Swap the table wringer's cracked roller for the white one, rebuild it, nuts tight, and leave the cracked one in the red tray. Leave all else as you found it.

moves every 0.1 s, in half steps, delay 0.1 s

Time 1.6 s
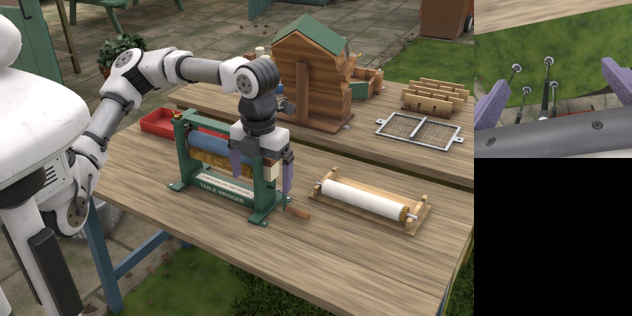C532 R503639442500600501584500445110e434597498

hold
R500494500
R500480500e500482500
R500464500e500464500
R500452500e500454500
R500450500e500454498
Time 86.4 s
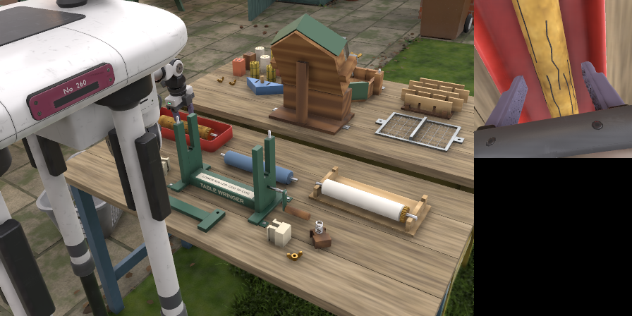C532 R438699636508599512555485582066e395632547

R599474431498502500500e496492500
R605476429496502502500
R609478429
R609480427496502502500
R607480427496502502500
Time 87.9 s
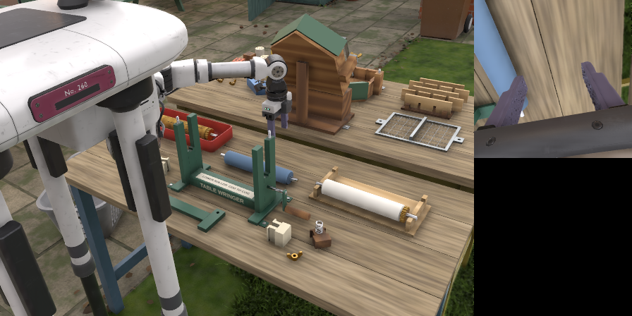C532 R525687579503600504559495581066e433624557

R613504434498502502500
R613506434498502502500
R613506436498502500500
R611506434498502500500
R607508433
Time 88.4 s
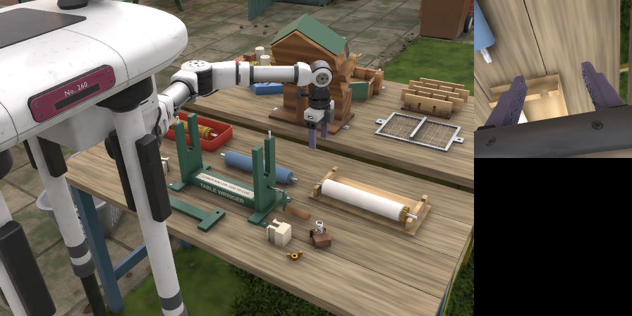C532 R556688561501600502560498580066e462624552

R586512444498500500500
R561514460
R531508482
R510502495
hold
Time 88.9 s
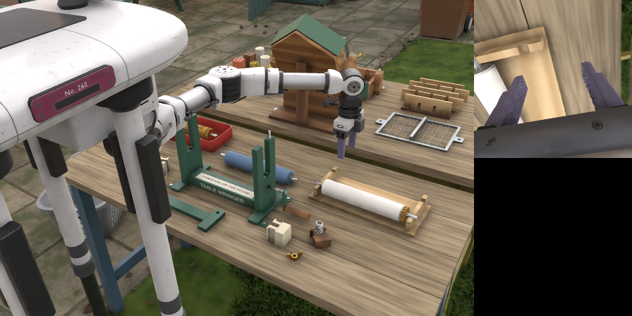C532 R573690550501600500560499580066e483626542

hold
B499499500
B492495500
B480488500
B467481500
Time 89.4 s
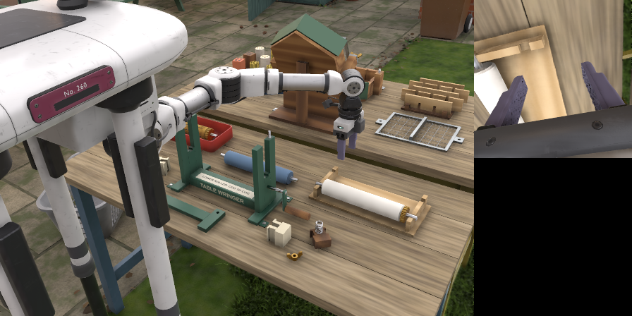C532 R573690548501600500560499580066e482626541

B457475500
B452472501
B453472501
B460476500
B470482500
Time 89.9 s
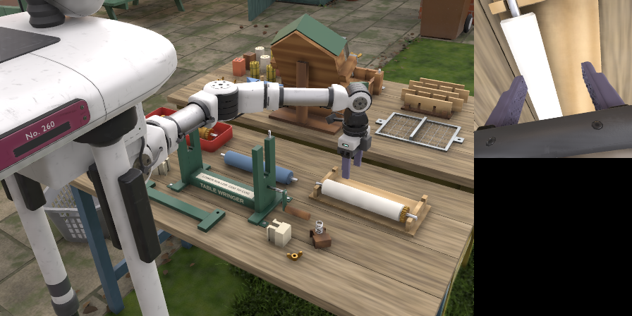C532 R571690521501600500560499580066e481626516

B484491500
hold
hold
hold
hold
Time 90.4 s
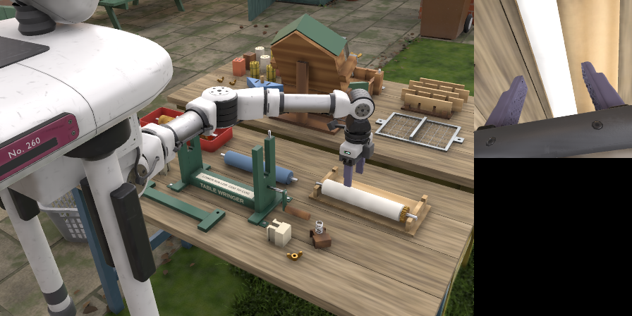C532 R570690514501600500560499580066e480626506

hold
hold
hold
R507522492
R513542485
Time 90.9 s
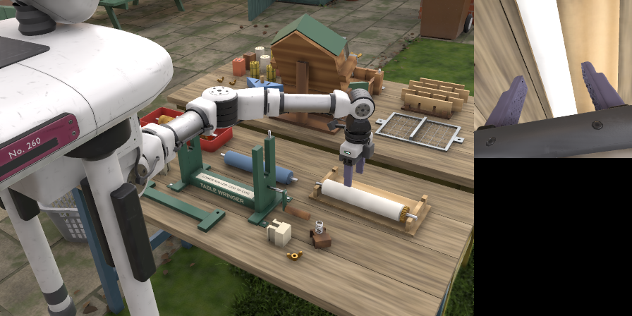C532 R571690514501600500560499580066e480626507

R519554481
R519552483
R519546485
R517540487
R513534489
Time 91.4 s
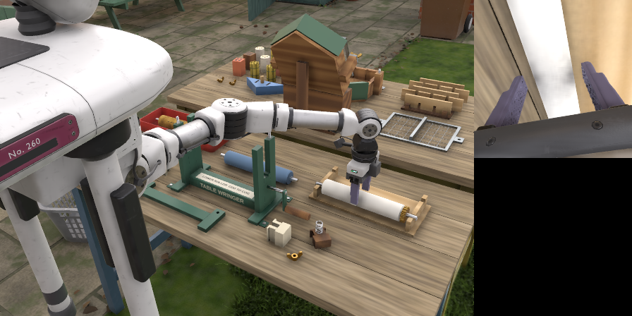C532 R576703510501600500560499580066e485632502

R511526491
hold
R502504498
hold
R500500500500500500460
R500500500500500500460
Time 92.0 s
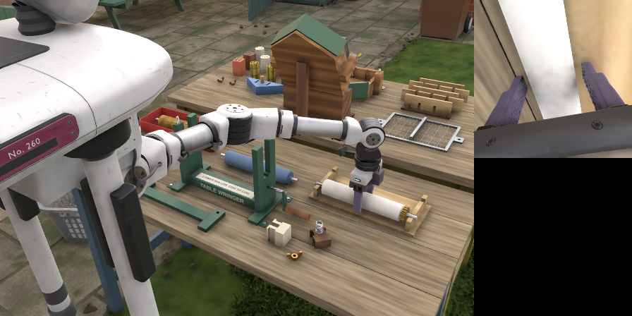C532 R577708508501600500560499580066e488635500

R500498500500500500460
R500498500500500500460
R500500500500500500460
R500500500500500500490
R500500500500500500490
R500500500500500500490
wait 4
R502474500
